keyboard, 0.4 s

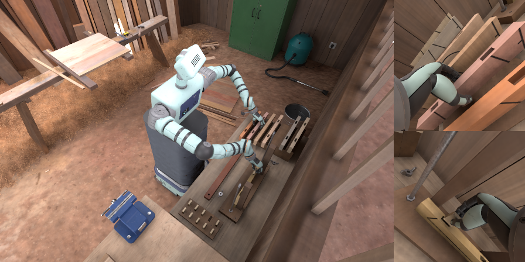R 360 1168 655, 0 100 -5, 83 -2 -56, 6, tips 13 31 104, 17 49 105, 3 49 105. L 457 1222 1060, 10 99 -8, -79 13 60, 40, tips 13 -13 104, 18 -66 106, 3 -66 105. Base. Camera 1286, 0 77 64, 100 0 0

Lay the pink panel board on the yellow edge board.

R> x6 L> x35 thumb 1 -18 -1 index 0 3 0 middle 0 8 0
